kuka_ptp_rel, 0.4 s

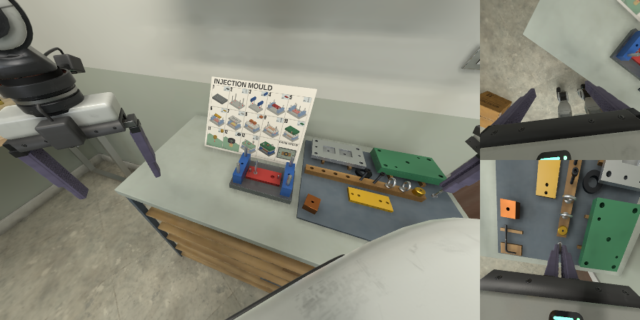R joints 91 116 -89 78 -91 92 -86, 160 -729 90, 0 0 -100, 75 -66 0, 7. L joints 108 31 -87 98 107 -100 69, 436 115 224, 0 0 -100, 0 -100 0, 128. Torso joints 376. Base. Camera 145 -32 488, 65 -28 -70, -39 -92 0

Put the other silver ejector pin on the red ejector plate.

R: PTP_REL {A1 1.09, A2 -0.48, A3 7.40, A4 11.45, A5 0.03, A6 8.54, A7 11.80}
R: GRIP(0.0)
L: PTP_REL {A1 0.09, A2 -0.08, A3 0.04, A4 -0.09, A5 0.07, A6 -0.09, A7 0.02}
SET_torso({t1 -0.8})
